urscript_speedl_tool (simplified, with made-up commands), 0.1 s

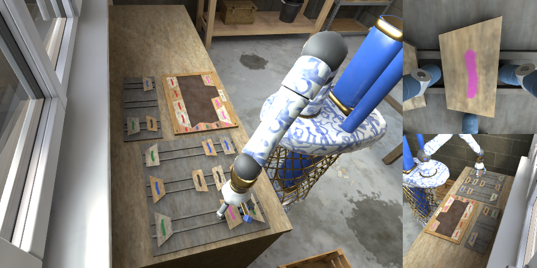R 173 766 340, 0 100 -1, -97 1 26, 65, tips 0 -41 147, 35 21 146, -34 20 146. Base. Camera 781, 7 76 65, 100 -10 0

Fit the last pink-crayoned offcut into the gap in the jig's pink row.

speedl(in_tool([0.000, 0.000, 0.000, 0.00, 0.00, 0.00]), a=5)
rq_move(147)
set_thumb([0.000, 0.000, 0.000])
set_index([0.000, 0.000, 0.000])
set_middle([0.000, 0.000, 0.000])
set_base([0.000, 0.000, 0.00])
